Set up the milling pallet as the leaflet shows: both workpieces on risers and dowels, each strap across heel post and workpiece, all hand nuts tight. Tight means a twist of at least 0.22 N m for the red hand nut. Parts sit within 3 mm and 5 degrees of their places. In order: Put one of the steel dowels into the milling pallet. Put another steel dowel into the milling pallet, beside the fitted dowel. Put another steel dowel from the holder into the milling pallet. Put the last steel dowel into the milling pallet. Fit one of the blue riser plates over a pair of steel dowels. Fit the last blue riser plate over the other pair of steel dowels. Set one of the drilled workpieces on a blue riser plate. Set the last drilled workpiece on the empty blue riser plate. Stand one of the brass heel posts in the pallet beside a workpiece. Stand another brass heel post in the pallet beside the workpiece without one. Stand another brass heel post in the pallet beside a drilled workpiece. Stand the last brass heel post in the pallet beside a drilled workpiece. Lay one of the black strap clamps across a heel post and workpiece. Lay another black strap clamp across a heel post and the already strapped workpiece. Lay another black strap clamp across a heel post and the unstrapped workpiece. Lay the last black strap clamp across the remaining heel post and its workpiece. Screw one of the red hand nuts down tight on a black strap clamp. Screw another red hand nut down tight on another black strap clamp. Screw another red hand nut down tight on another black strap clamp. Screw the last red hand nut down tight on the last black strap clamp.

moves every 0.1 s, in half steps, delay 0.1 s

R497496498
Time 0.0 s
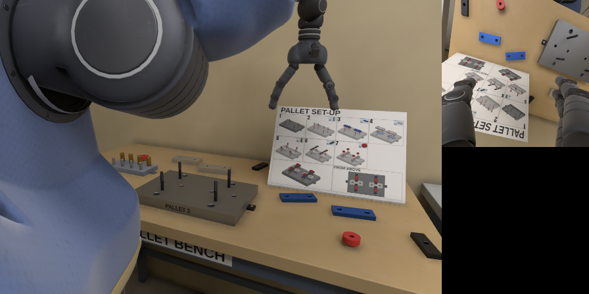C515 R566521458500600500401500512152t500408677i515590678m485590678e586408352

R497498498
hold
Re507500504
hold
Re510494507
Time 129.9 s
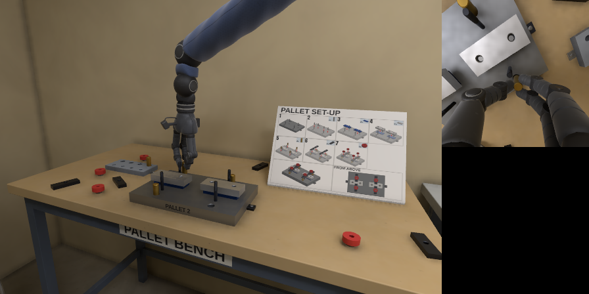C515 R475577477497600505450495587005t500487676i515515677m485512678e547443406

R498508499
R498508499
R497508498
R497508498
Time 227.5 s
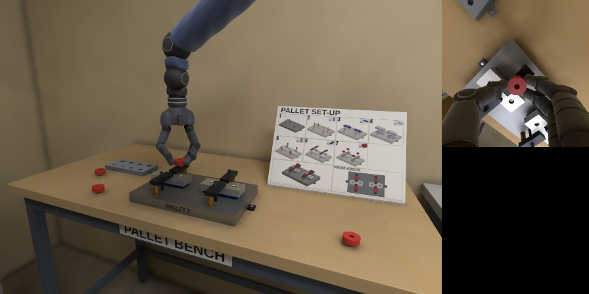C515 R470571471500600500599500514027t500475676i515526678m485525678e541429412

R498496499500600500500e507522493
R498496499500598500500
R498496499500598500500
R499496497500598500500e508516491
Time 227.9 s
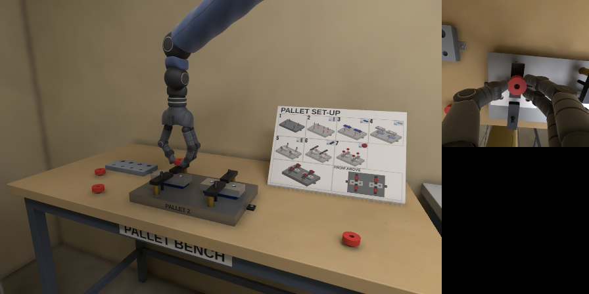C515 R470571471500600500583500445027t500475676i515526678m485525678e543433411

R499496497500598500500
R499496497498600499500
R499496497498600499500
R499496497500598500500e504516493
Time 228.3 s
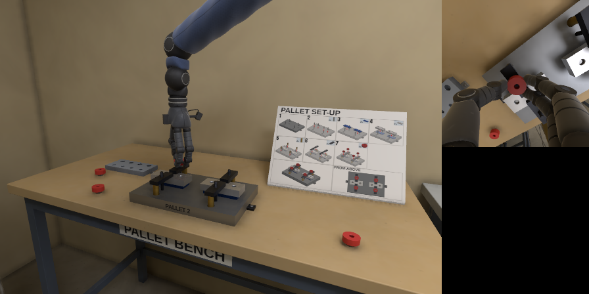C515 R470571471500600500517500401027t500475676i515525678m485524678e544437410

R498496496500598500500
R499496494500598500500
R499496494500600500500
R499496494500600500500e506516494
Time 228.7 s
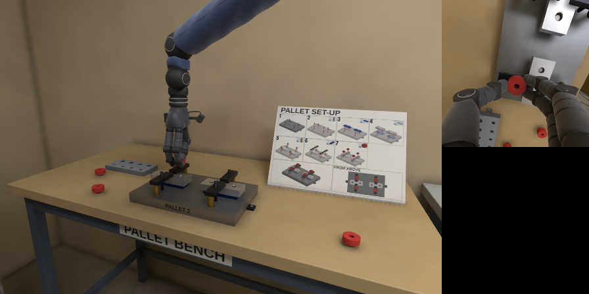C515 R471571471500600500455500411027t500475676i515525678m485524678e545440408

R498494496498598499500
R498496496498598499500
R496496495500598500500
R496496495500598500500
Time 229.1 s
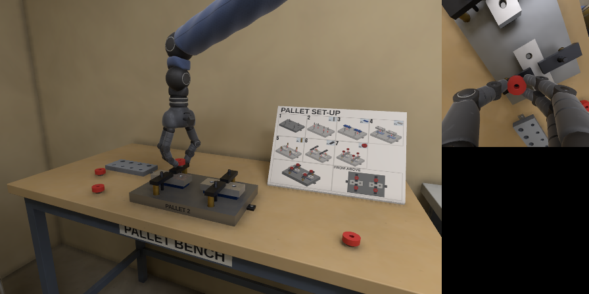C515 R471571471500600500407500463027t500475676i515525678m485524678e546443407

R496496495500598500500e503512495
R496494495500600500500
R496494495500600500500e504510493
R495496497500598500500
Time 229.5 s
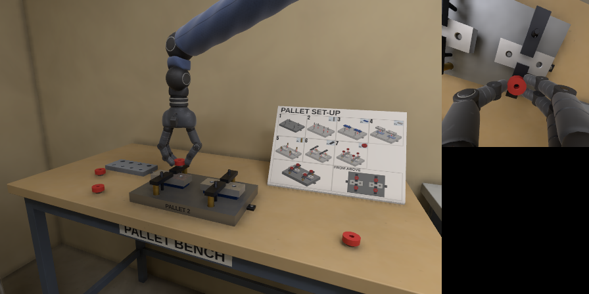C515 R471571471500600500406500534027t500475676i515525678m485524678e547446405

R495496497500598500500
R495494497500598500500e504510493
R495494497500598500500
R494496498500598500500
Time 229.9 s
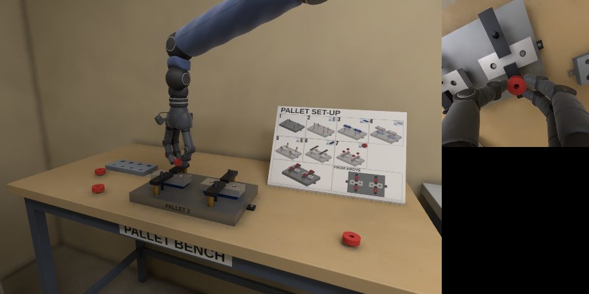C515 R471571470500600500452500588027t500475676i515525678m485524678e547448405

R494496498500600500500e504512493
R494496498500600500500
R496496499500582500500t500509497i500494498m500493498
R496494499500548500500t500501500i500499500m500499500
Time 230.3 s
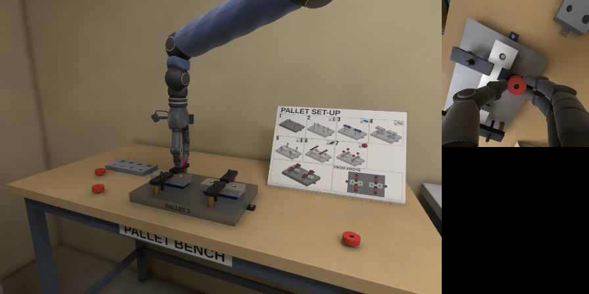C515 R470571470500600500522500598027t500475676i515525678m485525678e547451404

R496494499500520500500t500499500i500501500m500501500
R497496498t500498500i500503500m500503500
Rt500497500i500504500m500504500
Rt500497500
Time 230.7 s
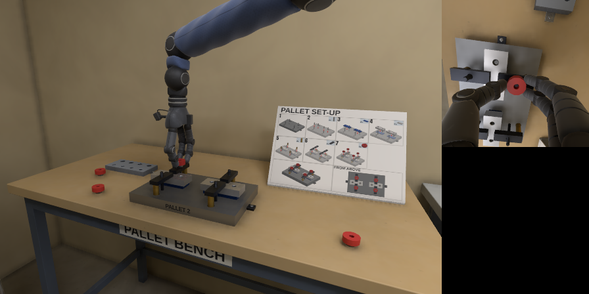C515 R470571470500600500536500593032t500472677i515527678m485527678e547451404

hold
R498498499500496500500t500498500m500501500
R498498499500464500500m500501500
R499496497500426500500t500499500i500501500e499490502
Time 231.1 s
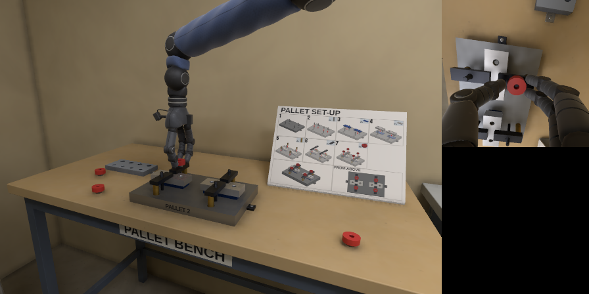C515 R470571470500600500532500595038t500469677i515530678m485529678e547451404

R499496497501404498500
R498496499503400499500t500499500e499488502
R498498499500402500500
R500496500500402500500e499490502
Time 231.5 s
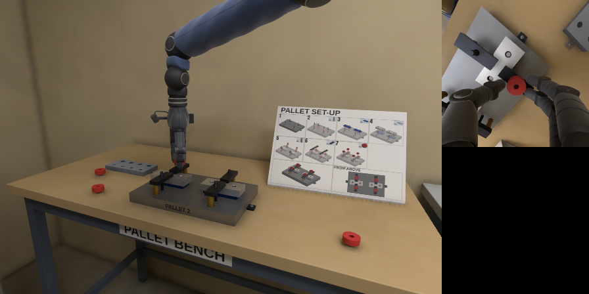C515 R471571470500600500465500594039t500468677i515530678m485530678e547448405

R500496500500400500500
R500496500500400500500e498488503
R498498499500402500500
R497496501500402500500e497486505
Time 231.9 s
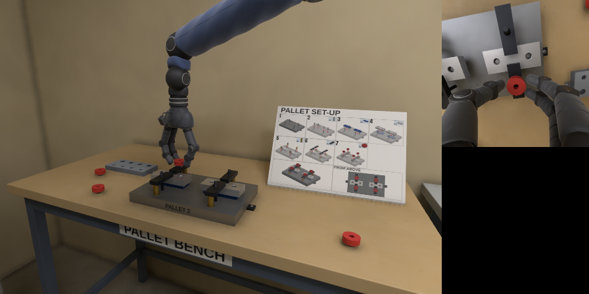C515 R471571471500600500411500546040t500468677i515531678m485530678e546446406

R497498498501402498500
R497496501503400499500e497488505
R497498498500400500500
R497496501500400500500e497488505
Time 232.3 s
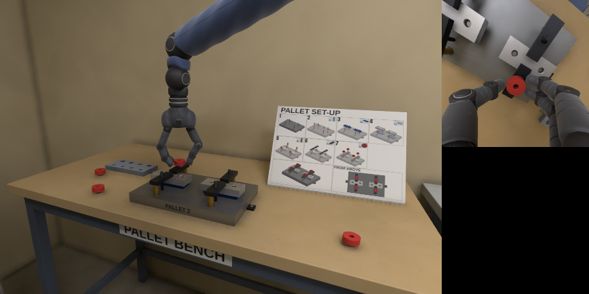C515 R471571471500600500403500476040t500468677i515531678m485530678e546443407

R497494501500402500500
R496496499500402500500e499484504
R497498498500402500500
R497498498501400498500
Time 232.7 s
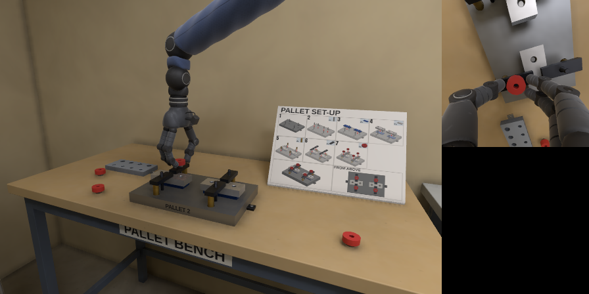C515 R471571471500600499451499413040t500468677i515531678m485530678e545439408

R496496499500400500500e497488505
R497496498500402500500
R497496498500402500500e498484503
R495496497500400500500
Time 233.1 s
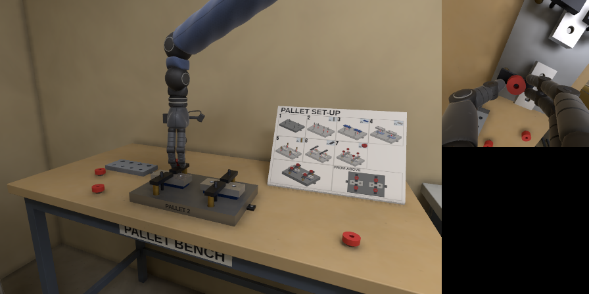C515 R471571471500600500513500401040t500468677i515531678m485530678e544436410

R494498498500400500500e496480507
R497498498502402501500
R497496498502402501500t500501500i500499500m500499500
R499498494500402500500t500506500i500495500m500495500e494484506
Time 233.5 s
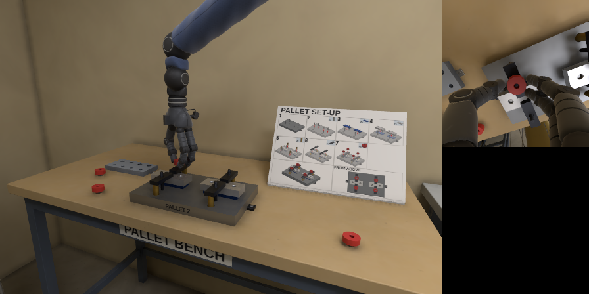C515 R470571471500600500576500435040t500468677i515531678m485530678e543433411

R498496496500400500500
R497496498500416500500t500506500i500495500m500495500
R497498498500454500500t500501500i500495500m500495500
Rt500505498i500496499m500496499
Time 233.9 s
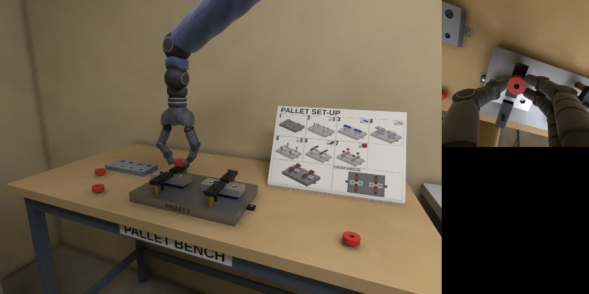C515 R470571471500600500600500495030t500473677i515527679m485525678e541429412

Rt500511496i500491497m500492497
Rt500517494i500488496m500489496
R497496498i500488496
Rt500517494i500487496m500488496
hold
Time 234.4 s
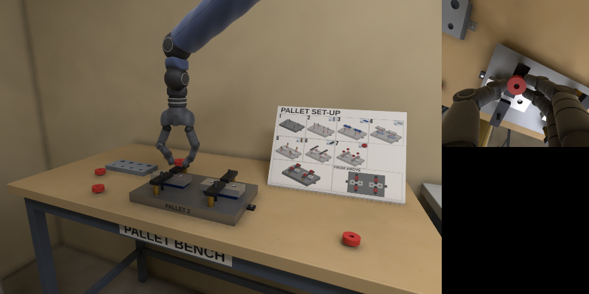C515 R470571471500600499600500495027t500475676i515526678m485524678e541430412

R496494499
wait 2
R497494501500540500500t500518493i500485495m500486495
R497494501500582500500t500522491i500482494m500483494e507514493
R497494501501600498500t500523491
R497494501501602498500i500481494
